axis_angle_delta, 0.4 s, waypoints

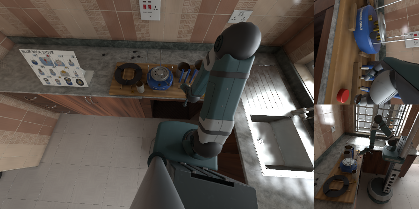R 475 36 99, 41 -42 -81, 70 72 -2, 25, tips 15 19 125, 15 75 125, 6 44 74. Base. Head 12 67. Camera -2 185 831, 38 8 -92, 20 -98 0

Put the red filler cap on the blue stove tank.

position: -0.2 -1.8 -2.1; rotation: -0.05 0.00 -1.00 2.2; thumb: 0.0 0.0 0.0; index: 0.0 0.0 0.0; middle: 0.0 0.0 0.1
base: 0.0 0.0 0.0
